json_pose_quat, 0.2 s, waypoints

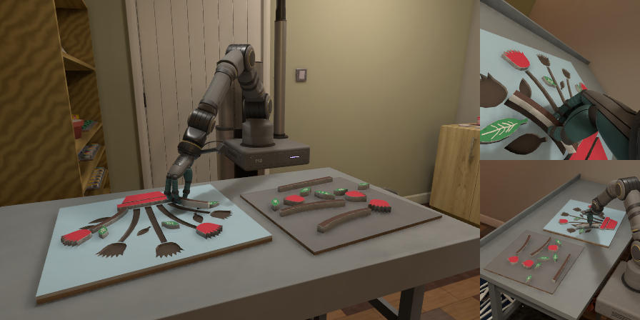R 462 -383 43, 0 0 -100, 58 -81 0, 11, tips 13 27 104, 18 50 106, 3 51 105. Base. Camera 1215 -472 329, -92 31 -24, 33 95 -2
{"arm": {"position": [0.462, -0.383, 0.043], "rotation": [0.001, 0.952, 0.305, 0.000], "gripper": 0.011, "thumb": [0.013, 0.027, 0.104], "index": [0.018, 0.050, 0.106], "middle": [0.003, 0.051, 0.105]}, "base": [0.000, 0.000, 0.000]}

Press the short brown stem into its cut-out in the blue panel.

{"arm": {"position": [0.462, -0.383, 0.037], "rotation": [0.001, 0.951, 0.309, 0.000], "gripper": 0.008, "thumb": [0.013, 0.029, 0.103], "index": [0.018, 0.049, 0.105]}}
